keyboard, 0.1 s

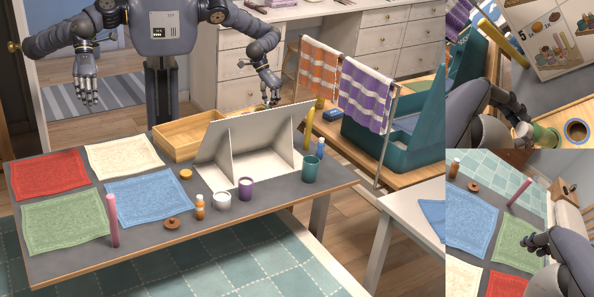R -418 711 1457, 0 100 0, 23 0 -97, 96, tips 15 -12 123, 21 106 124, 4 106 125, -13 107 122, -28 104 102. L 221 884 1779, 3 100 0, -70 2 71, 13, tips 15 -32 124, 23 -59 125, 7 -60 125, -10 -42 56, -22 -42 51. Base. Camera 1004, 2 53 85, 100 -3 0

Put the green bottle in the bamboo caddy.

L> f3 x12
